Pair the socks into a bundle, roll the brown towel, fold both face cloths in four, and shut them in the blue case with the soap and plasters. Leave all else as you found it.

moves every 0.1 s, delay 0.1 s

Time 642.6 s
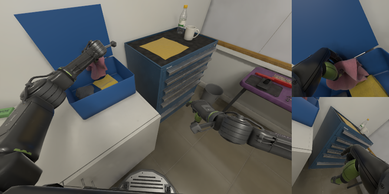C549 R555615323494596528489472595054t515499625i515594625m507543574r490541566l479539560e630573250 L417597413476592530565539434009t510463623i522441625m504438625r487442622l472442609e417567310 E503549

hold
hold
hold
hold
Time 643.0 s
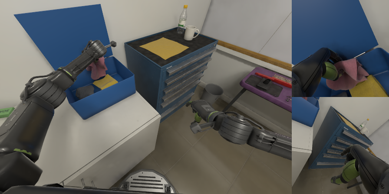C549 R555615323494596528489472595054t515499625i515594625m507543574r490541566l479539560e630573250 L417597413476592530565539434009t510463623i522441625m504438625r487442622l472442609e417567310 E503549

L499501500
L498505500
L499509500
L499511500
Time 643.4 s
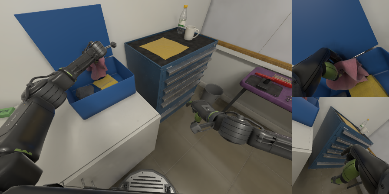C549 R555615323494596528489472595054t515499625i515594625m507543574r490541566l479539560e630573250 L416598414476592530565539434009t510463623i522441625m504438625r487442622l472442609e418568310 E503549

L500511500
L500512498e501503500
L502512495e499503500
L503511494
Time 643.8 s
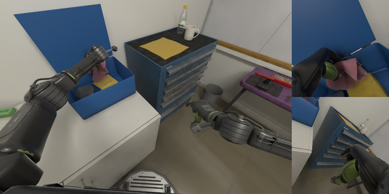C549 R555614323494596528489472595054t515499625i515594625m507543574r490541566l479539560e630573250 L417604414476592530564539434009t510463623i522441625m504438625r487442622l472442609e418570310 E503549

L503512495
L502513496
L501513497
L501513498
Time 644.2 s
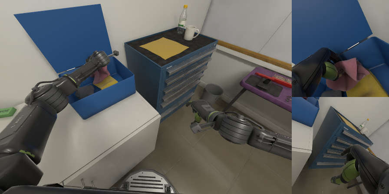C549 R555614323494596528489472595054t515499625i515594625m507543574r490541566l479539560e630573250 L418610412476592530565539434009t510463623i522441625m504438625r487442622l472442609e418572309 E503549

L500512498
L500510498
L500507498
L500505498
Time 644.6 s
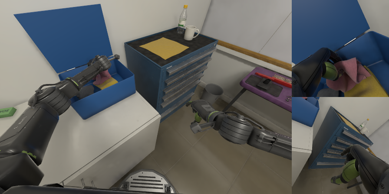C549 R555614323494596528489472595054t515499625i515594625m507543574r490541566l479539560e630573250 L418615412476592530565538434009t510463623i522441625m504438625r487442622l472442609e418575308 E503549

L500502498
hold
hold
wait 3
L501500497
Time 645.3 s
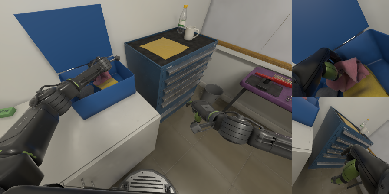C549 R555614323494596528489472595054t515499625i515594625m507543574r490541566l479539560e630573251 L418616412476592530565538434009t510463623i522441625m504438625r487442622l472442609e419576308 E503549

L503502495499500499500
L504505493498500498500
L505507492498500498500
L507508491497500497500
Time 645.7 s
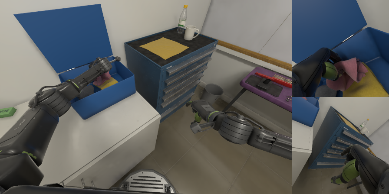C549 R555614323494596528489472595054t515499625i515594625m507543574r490541566l479539560e630573251 L420618410477593528565536433009t510463623i522441625m504438625r487442622l472442609e418576308 E503549

L508509490497500497500
L507509490497500497500l501501500
L508509491497500497500
L507508491496499497500
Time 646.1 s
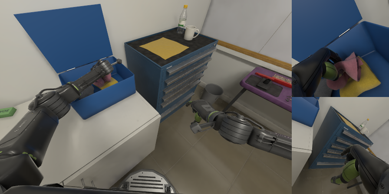C549 R555614323494596528489472595054t515499625i515594625m507543574r490541566l479539560e630573251 L423623406481595524566531432009t510463623i522441625m504438625r487442622l472442609e417579307 E503549

L506507492496500497500
L504504494498500497500
L503503496499500498500
L501501497499500499500
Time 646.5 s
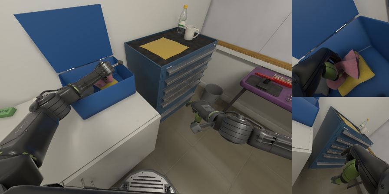C549 R555614323494596528489472595054t515499625i515594625m507543574r490541566l479539560e630573251 L426626403485597520568525431009t510463623i522441624m504438625r487442622l473443609e417580306 E503549

hold
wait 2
L500500499
L501501498499500499500
L502503497498500498500
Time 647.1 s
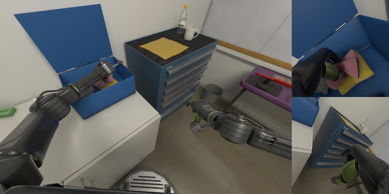C549 R555614323494596528489472595054t515499625i515594625m507543574r490541566l479539560e630573251 L426626403486597520568524430009t510463623i522441624m504438625r487442622l473443609e417580306 E503549

L502504496498499497500
L502505496497499497500
L502505496497500497500
L502504496498500498500i499507498
